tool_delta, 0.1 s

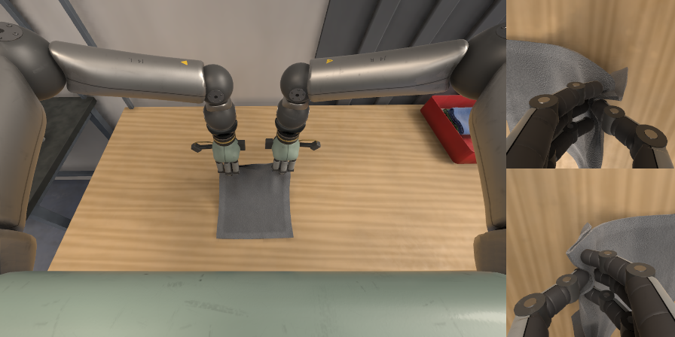R 91 568 371, -1 100 0, 1 0 -100, 3, tips 0 -11 145, 23 0 145, 0 10 147, -23 -2 146. L -75 569 365, 1 100 0, 0 0 100, 2, tips 0 11 145, 23 3 145, 0 -9 148, -23 -2 145. Base. Head 0 57. Camera 1507, 0 84 54, 100 0 0

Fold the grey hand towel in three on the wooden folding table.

R500508476500500500497t500510495i500499500m500493498r500496498 L500492476500500500498t500489495i500501500m500509497r500503499 B500500500
